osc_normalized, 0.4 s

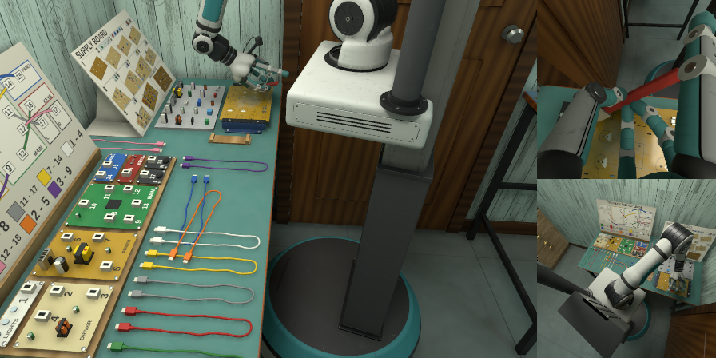R 364 -265 876, -70 -35 -62, 25 69 -68, 9, tips 0 -12 146, 100 -32 140, 6 11 145, -6 11 146, -63 -20 147. Base. Camera -31 914 1461, 24 -74 -62, -95 -32 1

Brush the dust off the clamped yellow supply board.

[0.026, 0.016, -0.069, -0.013, 0.004, 0.013, 0.80, 0.000, 0.000, 0.000, 0.000, 0.000, 0.000, 0.000, 0.000, 0.000, 0.000, 0.000, 0.000, 0.000, 0.000, 0.000, 0.000, 0.000, 0.000]
